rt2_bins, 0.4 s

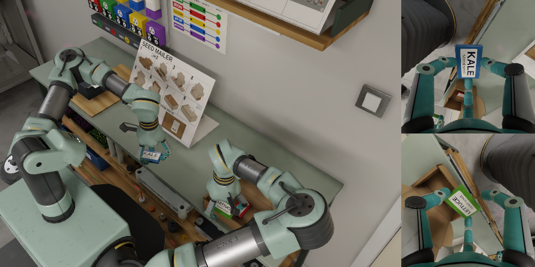R 400 -157 167, 0 -1 -100, -50 87 -1, 70, tips 0 -46 147, 31 18 145, -41 24 147. L 400 143 168, 0 0 -100, 50 86 0, 47, tips 0 34 146, 28 -16 146, -25 -13 146. Base. Camera -80 -507 1106, 51 47 -72, 68 -74 0

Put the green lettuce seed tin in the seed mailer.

0 128 128 128 128 128 128 159 128 125 128 131 130 129 124 129 129 128 128 128 128 128 128 197 128 128 128 128 128 128 129 127 129 123 58 128
